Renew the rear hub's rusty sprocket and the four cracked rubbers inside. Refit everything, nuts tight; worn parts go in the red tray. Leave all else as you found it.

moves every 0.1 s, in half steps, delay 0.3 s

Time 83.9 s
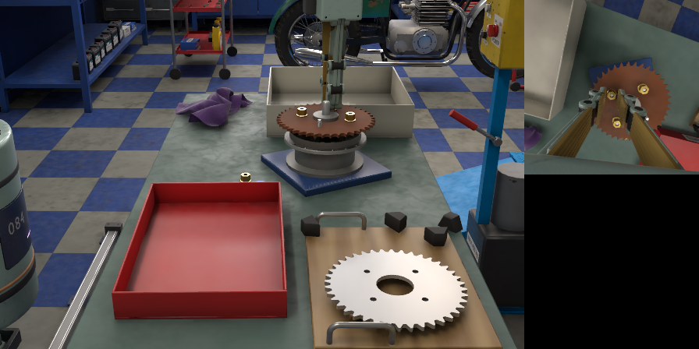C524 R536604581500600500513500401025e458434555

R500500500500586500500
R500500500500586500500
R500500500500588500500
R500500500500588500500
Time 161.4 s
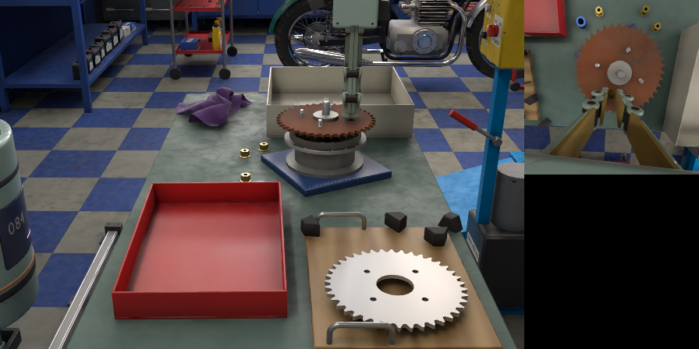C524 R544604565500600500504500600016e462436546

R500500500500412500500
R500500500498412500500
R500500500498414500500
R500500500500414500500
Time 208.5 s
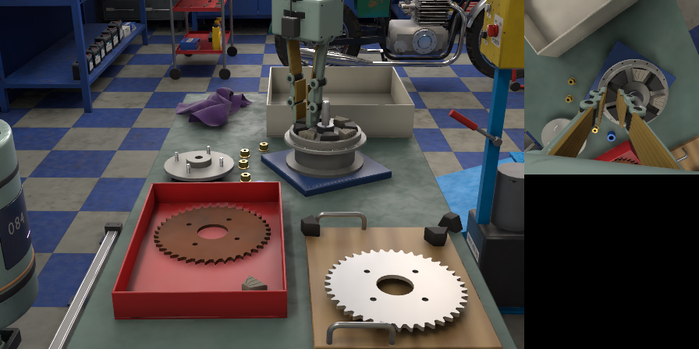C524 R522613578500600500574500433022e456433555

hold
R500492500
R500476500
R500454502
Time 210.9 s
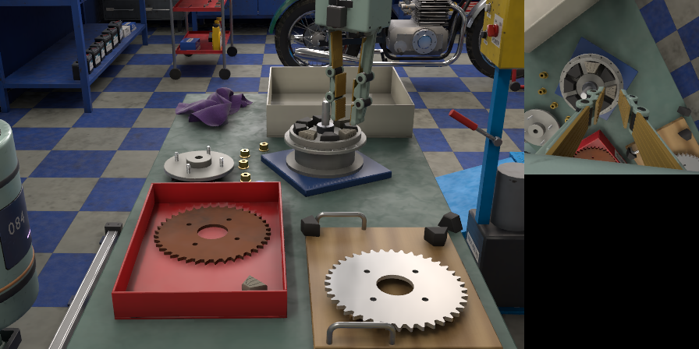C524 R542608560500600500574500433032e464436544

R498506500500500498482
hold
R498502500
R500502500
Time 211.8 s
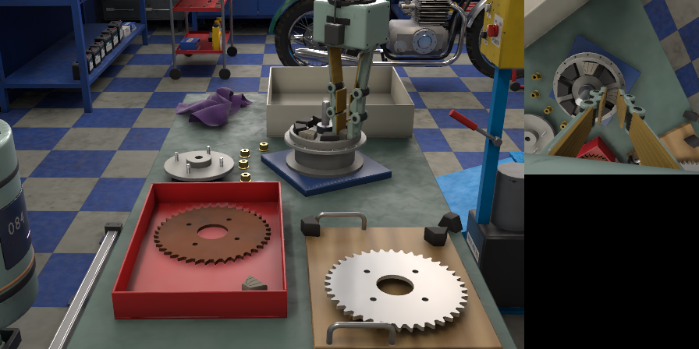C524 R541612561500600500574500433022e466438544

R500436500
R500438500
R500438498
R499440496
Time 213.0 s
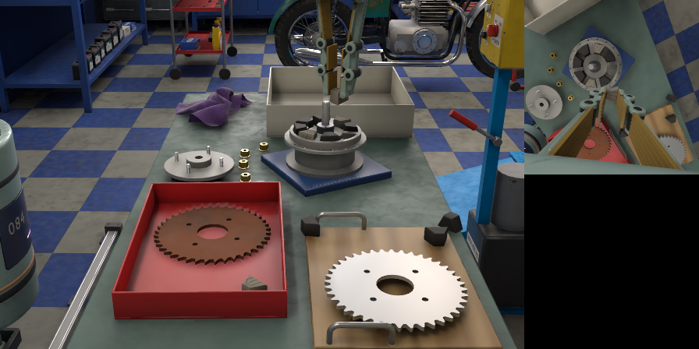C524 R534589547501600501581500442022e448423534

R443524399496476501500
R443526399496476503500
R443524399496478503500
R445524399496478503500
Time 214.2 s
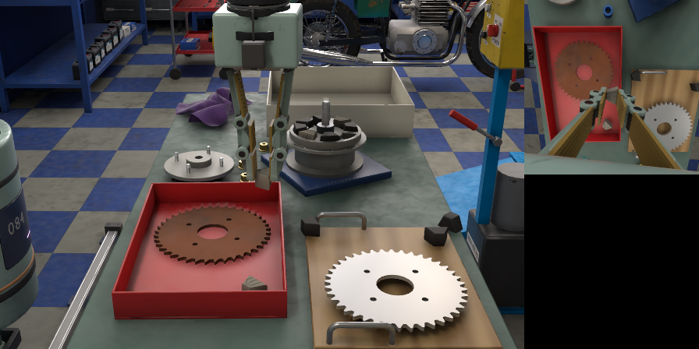C524 R497604483501600502599499489022e437418497

R445530403494478503500
R454542420494482503500
R469562440494486503500
R483578468
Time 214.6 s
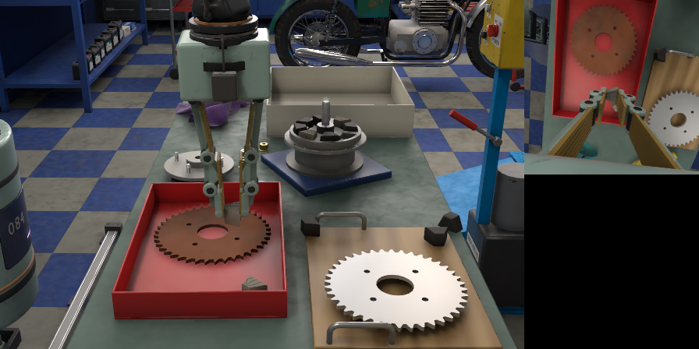C524 R485609463501600502600499505022e435420483

R494582489
R500568500
R502552502498500498511
R502526502
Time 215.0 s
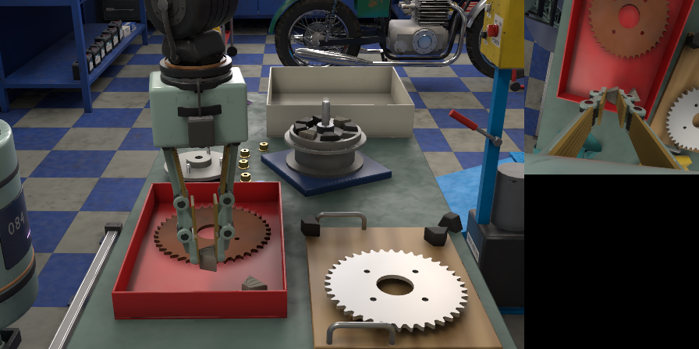C524 R480619453500600501599500514022e440426474

hold
R500502500500500500500
hold
hold
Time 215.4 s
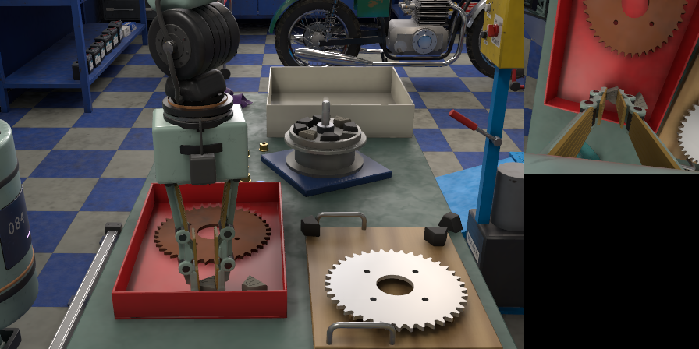C524 R480630453500600500599500514029e449433470

hold
R502470500
R502442500
R504424501
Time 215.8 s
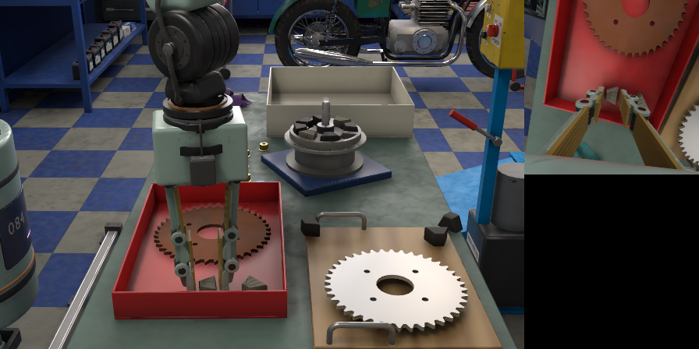C524 R480631453500600500599500514034e449433470

R515434506500496500504
R549456519500480502500
R584474532500460502500
R609494538500450502500
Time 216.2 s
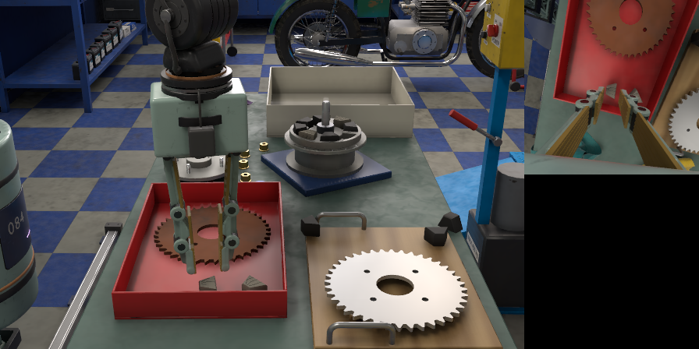C524 R481619453501600500599499514034e442427475

R611500540500448500500
R611502542502450498500
R614504544502450498500
R613502542502450498500
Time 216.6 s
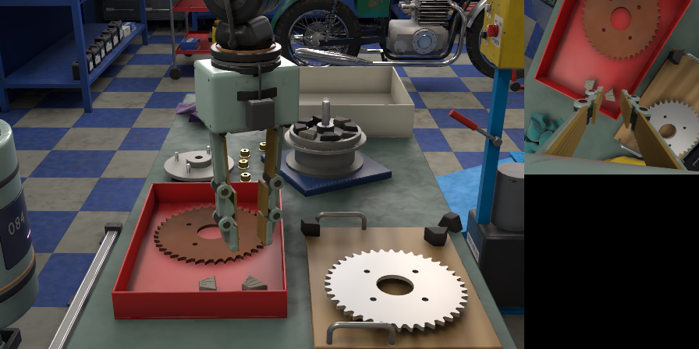C524 R500614460499600499590501544038e447427484

R611502542501450496500
R611504542501450496500
R611504542501450496500
R611504542501450496500
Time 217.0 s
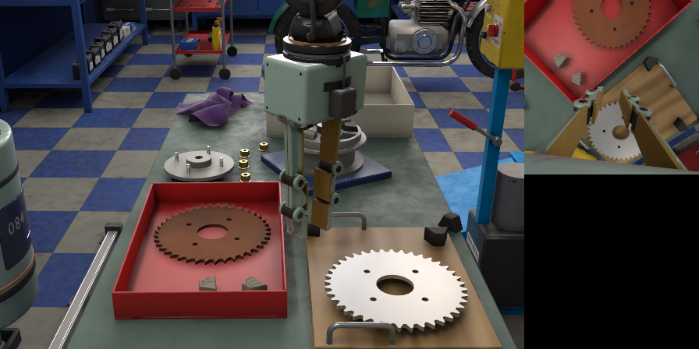C524 R523614468498600499569502572038e459434490

R611504542503450495500
R611504542503450495500
R613504542501450496500
R611502542501452496500
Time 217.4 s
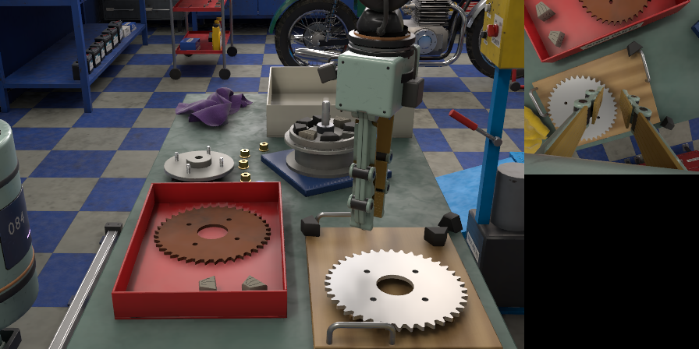C524 R542615476498600499543502590038e467440494

R605502539501454496500
R568504524501470496500
R528504510
hold
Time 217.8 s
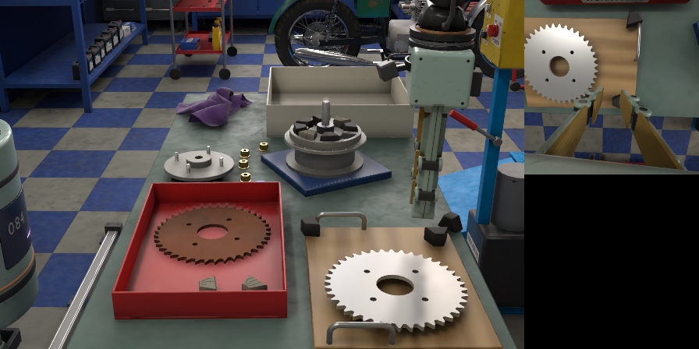C524 R565615484498600500510500599038e478450499

hold
hold
R500500500500500498500
R500514500
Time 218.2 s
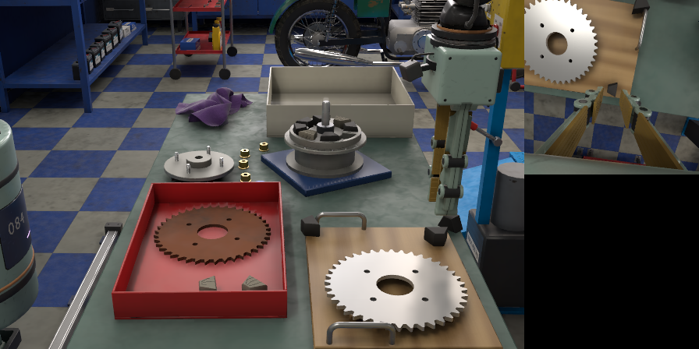C524 R571615486499600500501500600038e482455501

R498538500500502500500
R498554500
R500548502
R500532502
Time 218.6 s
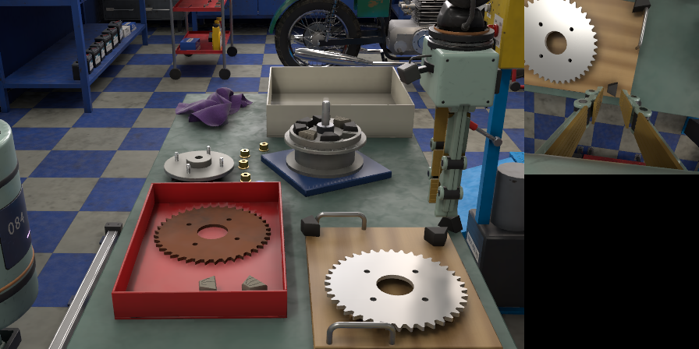C524 R571618486500600500501500600038e483456501

R500530500
R500524500
R500512500
hold
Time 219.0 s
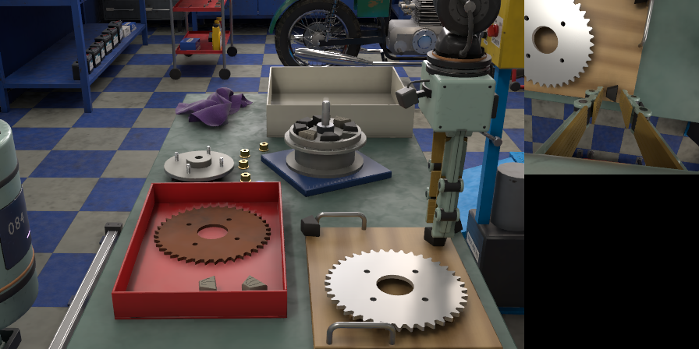C524 R571627487500600500502500600038e487461500

R500500500500500498476
hold
hold
hold
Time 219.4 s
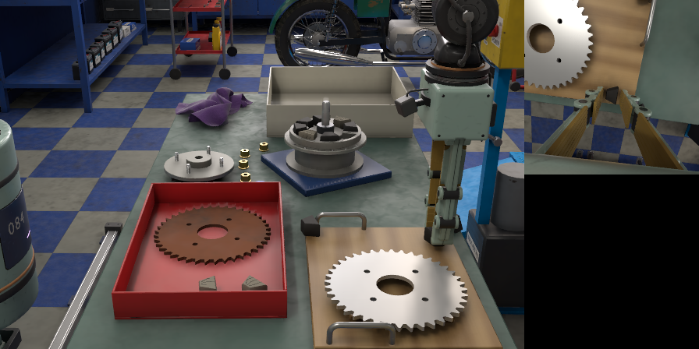C524 R571628487500600500502500600038e488461500

hold
hold
hold
hold
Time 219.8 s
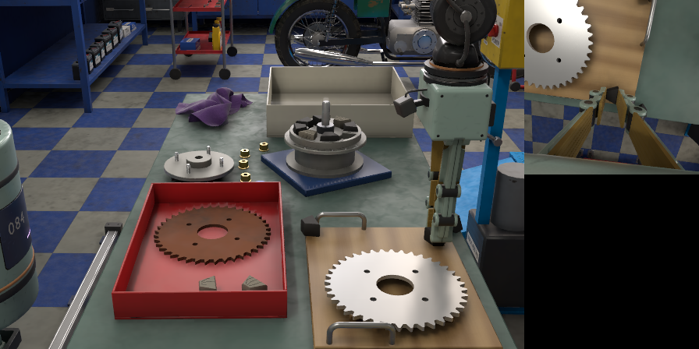C524 R571628487501600500502500600022e487461500

R498472502
R496448511500506500500
R485436537500530500500
R475450562500558502500
R467464580500572502500
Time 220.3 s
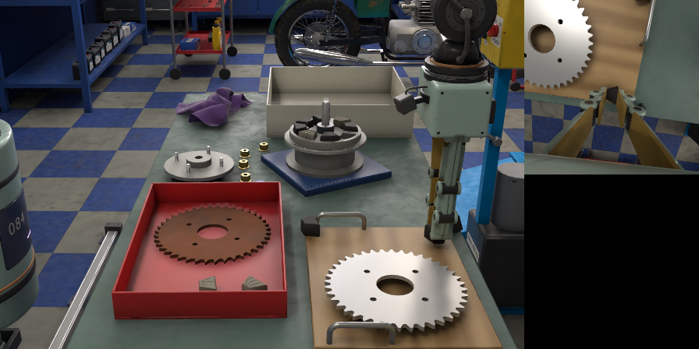C524 R571625487501600500502500600022e487460501

R466470586500574502500
R466476586502574502500
R466476584503574504500
R466474582502574502500
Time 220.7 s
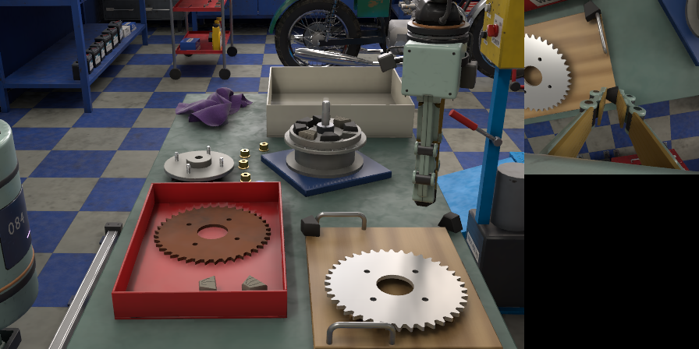C524 R565615502502600499547500588022e478449511

R468478582502574502500
R468476582504574501500
R468476582504572501500
R468476582502572502500
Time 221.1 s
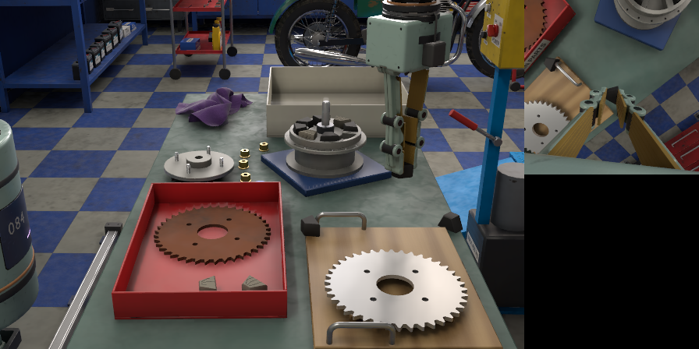C524 R558610519501600498585500552022e473442521

R466478584502572502500
R466478584502572502500
R466476582502572502500
R468476582502574502500
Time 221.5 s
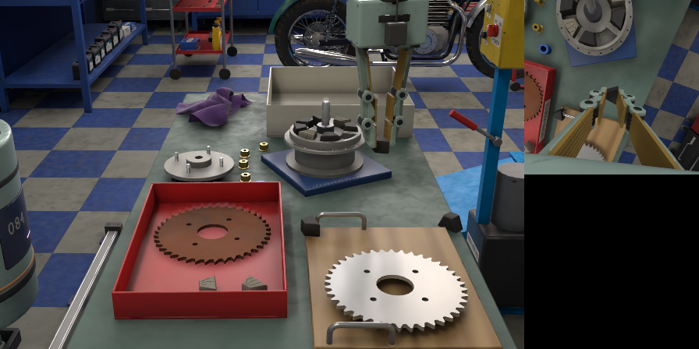C524 R552605534501600499600499509022e468438528

R468478582504574501500
R472498571504562501500
R478526554502548502500
R489536532502528502500
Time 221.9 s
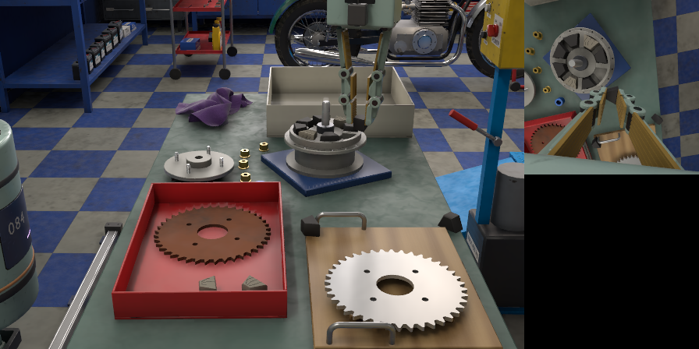C524 R544600553501600499588499452022e460433539

R496520513502512502500
hold
hold
R500508500
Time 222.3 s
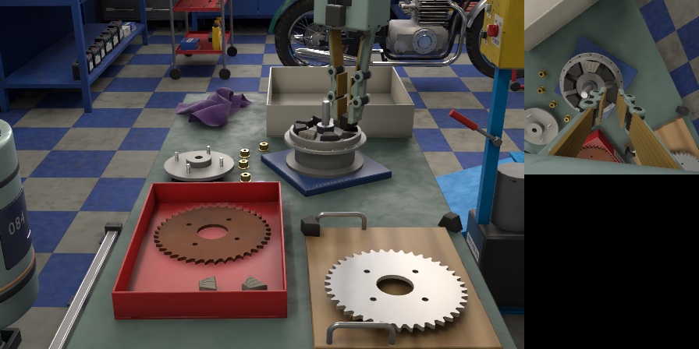C524 R541605561500600499574499433022e462435544

R500518500
R500526500
R500528500
R500522500
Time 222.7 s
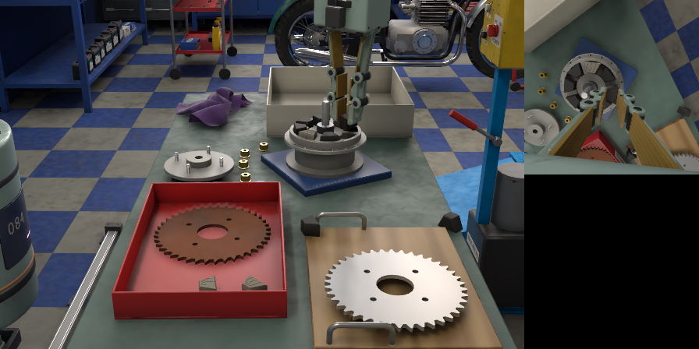C524 R541606560500600500574500433022e462435544

R502518502
R502518502
R502522500
R502524500
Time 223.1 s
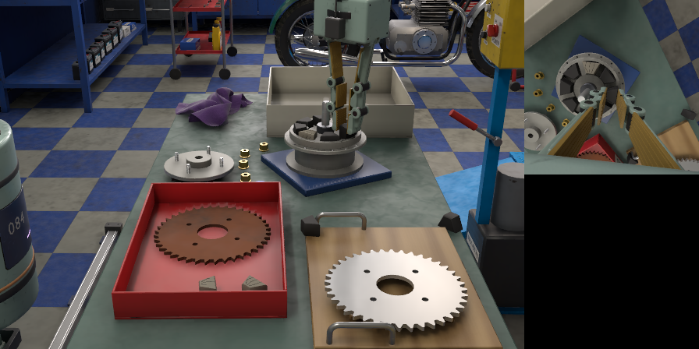C524 R541610560500600500575500433022e464437544

hold
hold
R502502500502500498510
R502502500500500500507
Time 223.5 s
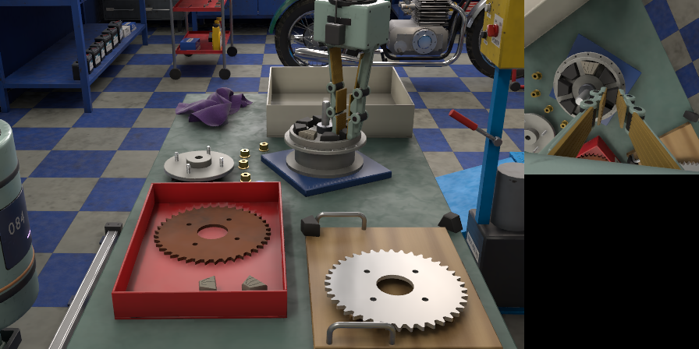C524 R541612560499600499575500433022e466439545

hold
hold
hold
hold
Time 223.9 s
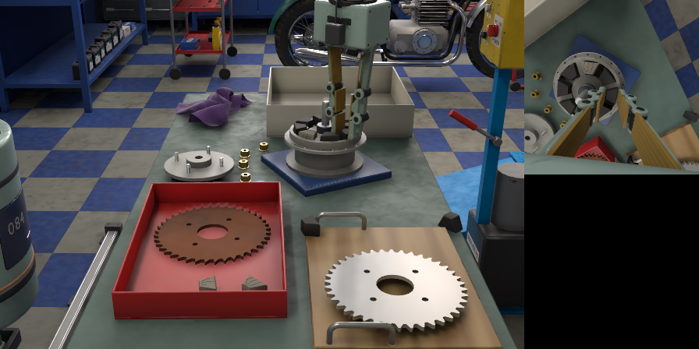C524 R541612560500600500575500433029e466439544

hold
R500492500
R500476498
R500454498
R500438500
R500432500
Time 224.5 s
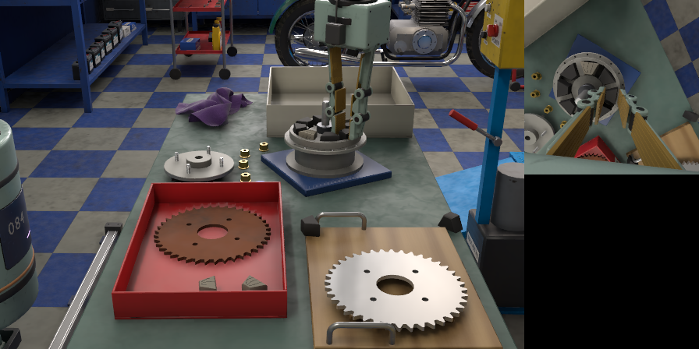C524 R542612560500600500575500433029e465438544

R500432502500498500500
R501442508500484500500
R501456518500466500503
R498480527500440502500
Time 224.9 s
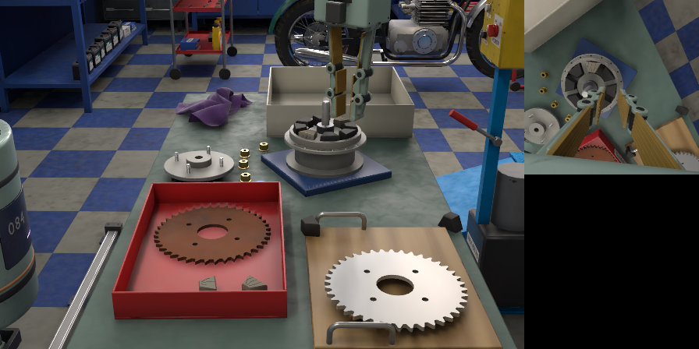C524 R541601560500600500575500433029e460433543

R498496531500420502500
R499508535500412502500
R497510537500410500500
R498510539500410500500
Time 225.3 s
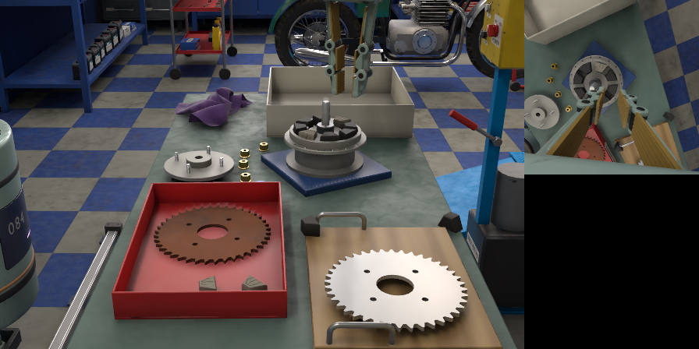C524 R541591564500600500591500459032e455429544

R497510537500410500500
R499510536500410500500
R497512537502410500500
R499510533502420500500
